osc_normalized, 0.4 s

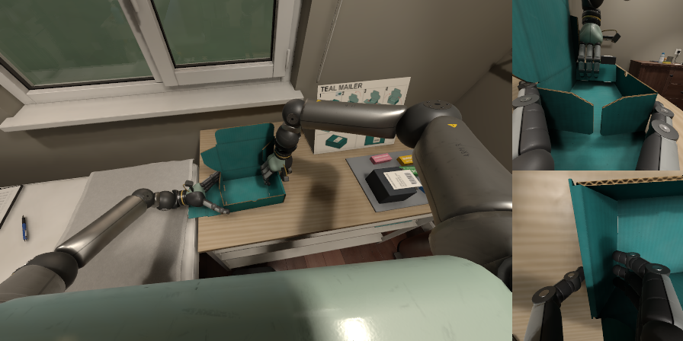R 519 -118 42, -2 10 -100, -11 99 10, 37, tips 0 -24 144, 23 30 146, 0 30 146, -23 31 146. L 474 84 43, 9 -100 3, -100 -9 -1, 126, tips 0 86 138, 23 -92 138, 0 -91 138, -23 -84 140. Base. Head -5 55. Camera 125 -6 672, 57 -5 -82, -9 -100 0

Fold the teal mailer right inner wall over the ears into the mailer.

[0.000, -0.020, -0.020, 0.000, 0.000, 0.000, 0.54, 0.000, 0.006, 0.001, 0.000, 0.000, 0.000, 0.000, 0.000, 0.000, 0.000, 0.000, 0.000, 0.000, 0.000, 0.000, 0.000, 0.000, 0.000, -1.00, 0.000, -0.059, 0.039, 0.000, 0.000, 0.000, 0.000, 0.000, 0.000, 0.000, -0.027, -0.009, 0.000, 0.000, 0.000, 0.000, 0.000]
